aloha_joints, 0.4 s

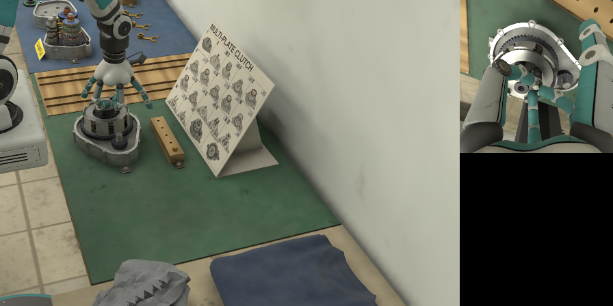R joints -33 22 128 7 31 147, 387 234 923, -5 4 -100, -50 -87 -1, 15, tips 0 -18 134, 94 -31 143, 7 9 128, -15 9 133, -92 -30 144. Torso joints 724. Base. Camera 62 -1268 1859, 34 74 -58, 92 -38 6
[-0.579, 0.382, 2.233, 0.125, 0.544, 2.562, 0.10, 0.000, -0.018, 0.134, 0.094, -0.031, 0.143, 0.007, 0.009, 0.128, -0.015, 0.009, 0.133, -0.092, -0.030, 0.144, 0.724, 0.000, 0.000, 0.000]

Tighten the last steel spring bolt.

[-0.583, 0.382, 2.238, 0.132, 0.534, 2.337, 0.08, 0.000, -0.019, 0.134, 0.094, -0.031, 0.143, 0.006, 0.007, 0.127, -0.014, 0.010, 0.134, -0.093, -0.030, 0.143, 0.724, 0.000, 0.000, 0.000]
